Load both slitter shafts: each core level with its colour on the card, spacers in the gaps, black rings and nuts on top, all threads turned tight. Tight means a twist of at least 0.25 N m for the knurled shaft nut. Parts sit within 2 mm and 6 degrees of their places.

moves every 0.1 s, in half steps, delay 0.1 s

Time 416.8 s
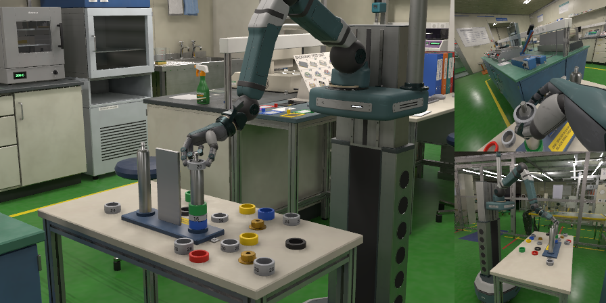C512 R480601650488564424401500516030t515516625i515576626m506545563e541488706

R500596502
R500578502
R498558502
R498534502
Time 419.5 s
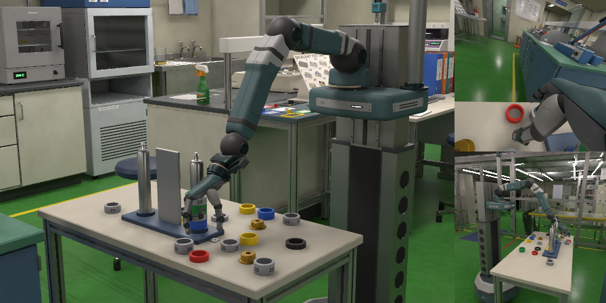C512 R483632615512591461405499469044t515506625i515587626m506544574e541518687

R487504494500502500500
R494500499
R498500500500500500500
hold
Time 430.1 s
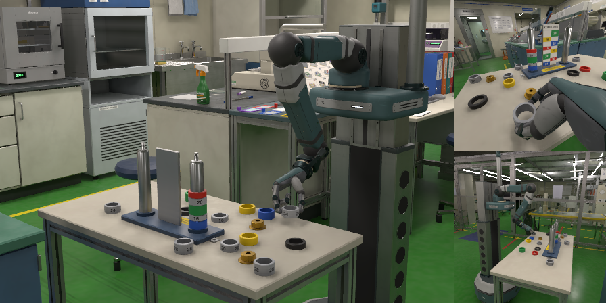C512 R543633673506571430400500491028t515516625i515574626m507544570e542519686

R434404476498510502500
R427402474498510502500i501490498m500500497
R423402472498508502500
R424402474500508502500
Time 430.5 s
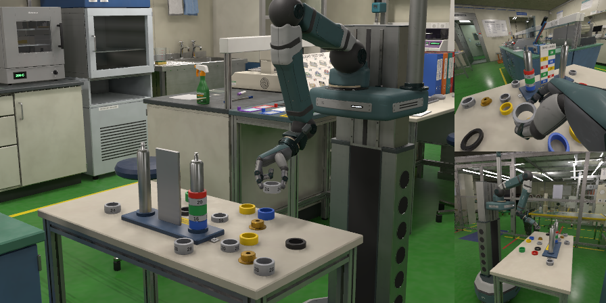C512 R528613667500570429400498498028t515516625i515574625m507544566e545492697

R421404473500508502500m500500497
R419406473498508502500
R415408472498508502500
R408414469500508502500m500501499
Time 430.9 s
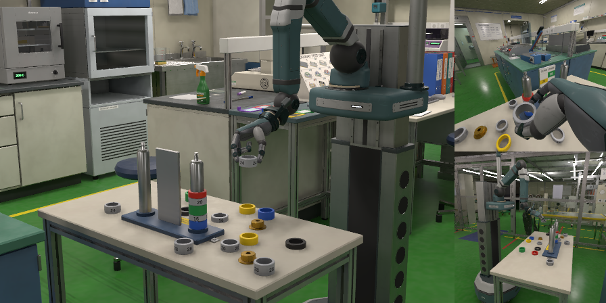C512 R510592661495570428400497504028t515516625i515574625m507544564e553472710

R404426466500508500500
R397450465502508498500
R397476465502508498500
R415496472501508496500
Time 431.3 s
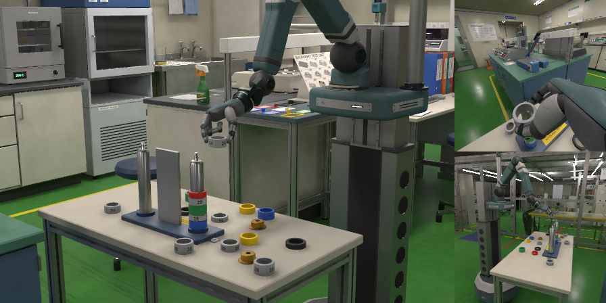C512 R486581652492570429401499510029t515516625i515574625m507545563e554469714

R437504482
R466506492
R485504499500502500500
hold
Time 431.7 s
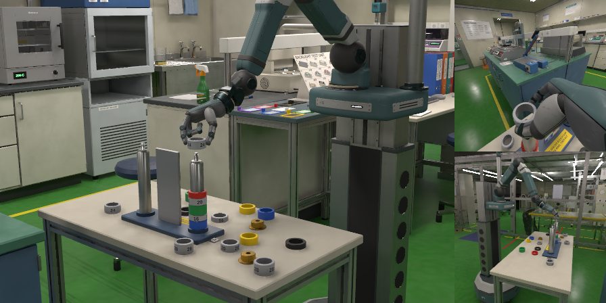C512 R480582650491571430401500512029t515516625i515574625m507545563e551472713

hold
hold
R500510500
R500524498
R500538498
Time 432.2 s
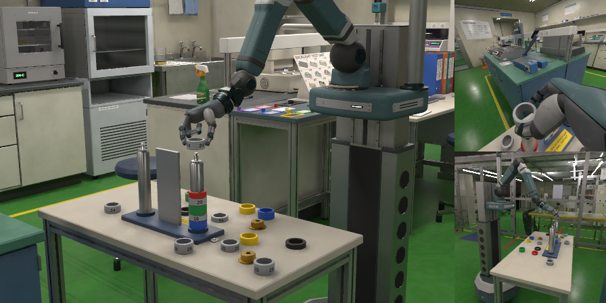C512 R480584650491571430401500512029t515516625i515574625m507545563e549473712

R500550500
R500560500
R500566500
R500570500
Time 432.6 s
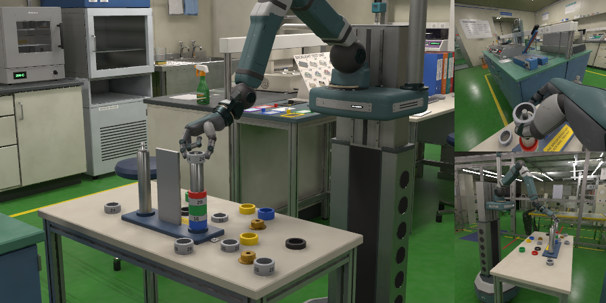C512 R480595650491571430401500512029t515516625i515574625m507545563e544482708

R500572502
R500560502
R500542500
R500524500
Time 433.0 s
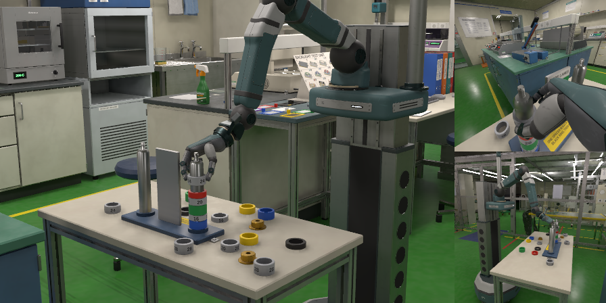C512 R480608650491571430401500512029t515516625i515574625m507545563e538492704

R500512502
R500506502
hold
hold
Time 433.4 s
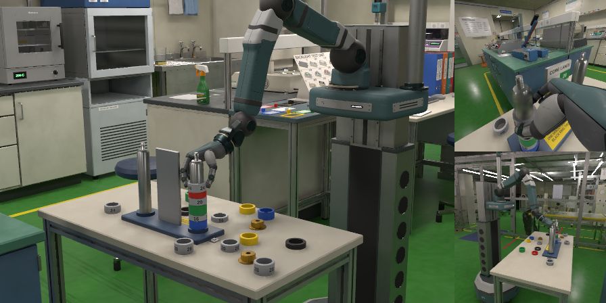C512 R480611650491571430401500512029t516515625i515574625m507545563e538493704

R500502500t499505499i500495499
R500502502t499500500i500499500
R504496507t500498500i500502500
R509488516t500496500i500504500
R521476535500504500500t500490500i500512500m500499503
